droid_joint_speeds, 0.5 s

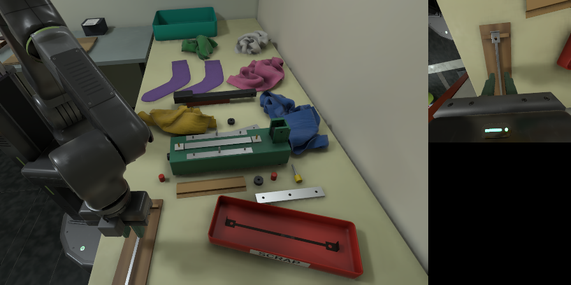R joints 38 32 90 0 57 47, 387 -339 60, 0 0 -100, 100 8 0, 20. Torso joints 329. Base. Camera 597 -527 529, -10 70 -71, 99 10 -4

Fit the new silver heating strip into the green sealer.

[0.01, 0.09, 0.05, 0.00, -0.14, -0.01, 0.82, 0.000, 0.000, 0.000, 0.000]
